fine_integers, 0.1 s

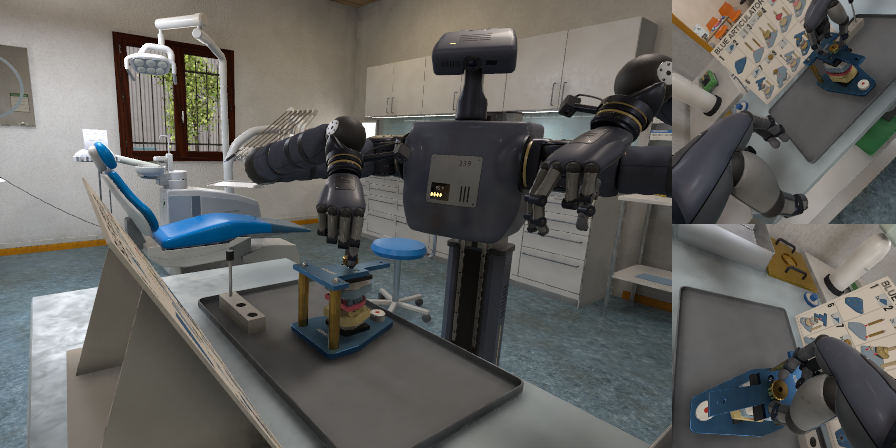R 504 -1 144, 1 1 -100, 79 61 1, 16, tips 14 25 124, 18 68 125, 6 45 70, -10 42 61, -22 41 56. L 389 279 227, 0 0 -100, -87 50 0, 68, tips 15 -5 125, 24 -88 125, 6 -88 126, -10 -40 66, -22 -39 59. Camera 1031 389 330, -76 -61 -20, -63 77 3
50399,-111,14351,13899,28146,121,1607,1355,2514,12413,1755,6788,12498,643,4454,6990,-957,4237,6129,-2174,4143,5551,38927,27937,22715,-15720,27187,67,6782,1484,-498,12454,2400,-8770,12539,614,-8789,12557,-967,-4005,6576,-2159,-3928,5927

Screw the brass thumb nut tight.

50438,-139,14362,13909,28138,120,668,-145,3314,12413,3155,6088,12498,641,4448,6904,-959,4238,6143,-2125,4148,5473,38937,27938,22712,-15720,27186,70,6826,1494,-494,12452,2398,-8787,12539,609,-8881,12560,-970,-3997,6574,-2138,-3925,5870
